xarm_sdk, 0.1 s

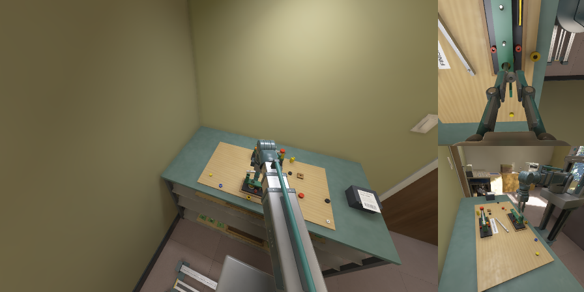R 556 183 154, -1 1 -100, -100 -1 1, 16. Base. Camera 32 200 844, 68 27 -69, 37 -93 0
arm.set_servo_cartesian([556.5, 182.7, 154.5, 179.6, 0.4, -89.3])
arm.set_gripper_position(138)
base.move(0.0, 0.0, 0.0)

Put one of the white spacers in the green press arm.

arm.set_servo_cartesian([566.6, 143.7, 126.5, 179.7, 0.0, -89.3])
arm.set_gripper_position(0)
base.move(0.0, -0.2, 0.0)
